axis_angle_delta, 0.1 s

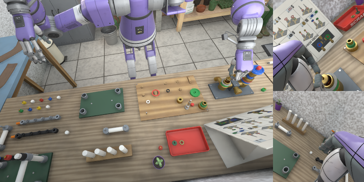R 295 -437 317, 0 0 -100, 100 0 0, 96, tips 15 -12 123, 21 106 124, 4 106 125, -13 107 122. L 458 390 110, 7 -1 -100, -98 18 -7, 0, tips 17 -36 106, 19 -53 108, 7 -44 66, -10 -42 59. Base. Camera 791 -78 663, -53 -1 -85, 14 99 -9

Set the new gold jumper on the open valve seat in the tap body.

right position: 0.0 0.0 0.0
left position: 0.0 0.0 0.0; rotation: 0.99 -0.13 0.06 0.1; thumb: 0.1 -0.4 -0.2; index: 0.1 0.3 -0.2; middle: 0.0 0.0 0.0; ring: 0.0 0.0 0.0
base: 0.0 0.0 0.0
